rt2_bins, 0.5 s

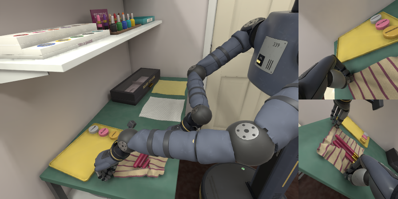R 487 131 477, 1 0 -100, 98 -22 1, 0, tips 14 47 124, 21 52 126, 4 48 125, -13 47 121, -28 49 109. L 727 233 479, 0 -5 -100, -100 8 0, 0, tips 17 -40 125, 17 -51 125, 4 -47 126, -13 -47 122, -28 -49 109. Base. Camera 524 623 1021, 8 -86 -50, -100 -6 -6

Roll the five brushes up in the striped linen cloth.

0 132 107 147 126 127 120 188 126 97 136 129 151 133 127 147 131 128 141 128 128 142 127 128 128 128 128 128 128 255 128 128 128 128 128 128 128 128 128 128 128 128 128 128 128 128 128 128
